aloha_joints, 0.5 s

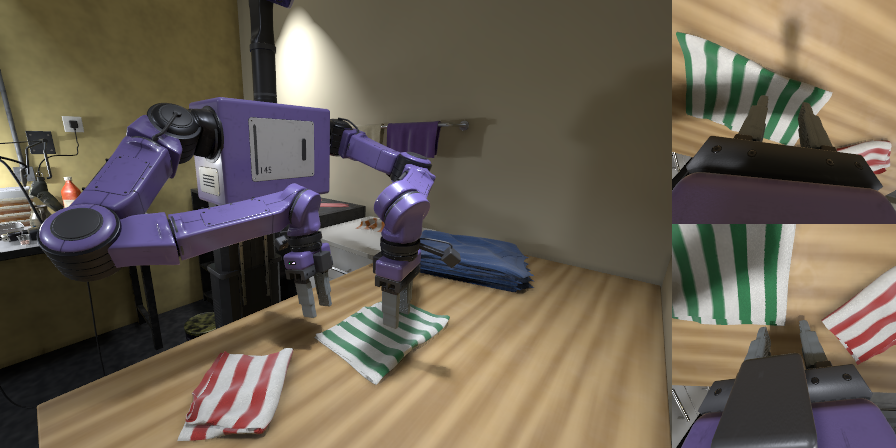R joints 43 45 108 131 -100 -113 103, 372 -103 903, 20 3 -98, 19 -98 0, 44. L joints 72 8 94 73 -74 -108 -70, 516 -27 915, -1 5 -100, 16 -99 -5, 44. Torso joints 829. Base. Camera 795 -481 1230, -68 69 -26, 71 70 1
[1.260, 0.131, 1.633, 1.281, -1.288, -1.884, -1.227, 0.47, 0.746, 0.790, 1.879, 2.283, -1.753, -1.965, 1.798, 0.46, 0.829, 0.000, 0.000, 0.000]

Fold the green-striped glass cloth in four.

[1.220, -0.196, 1.625, 0.876, -1.383, -1.816, -1.543, 0.47, 0.710, 0.753, 1.892, 2.219, -1.822, -1.904, 1.994, 0.46, 0.828, 0.000, 0.000, 0.000]
